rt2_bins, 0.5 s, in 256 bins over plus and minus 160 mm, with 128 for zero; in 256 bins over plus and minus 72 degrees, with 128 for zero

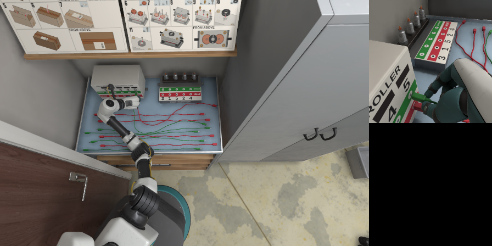R 467 -597 994, 36 -50 -79, -82 -57 -1, 0, tips 14 37 124, 16 56 125, 6 44 67, -10 40 59, -21 39 54. Base. Camera -114 -293 2094, 20 -28 -94, -83 -56 -1

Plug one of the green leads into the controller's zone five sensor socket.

0 129 125 128 128 128 128 255 130 143 119 132 113 118 128 129 126 127 129 126 128 129 127 128 128 128
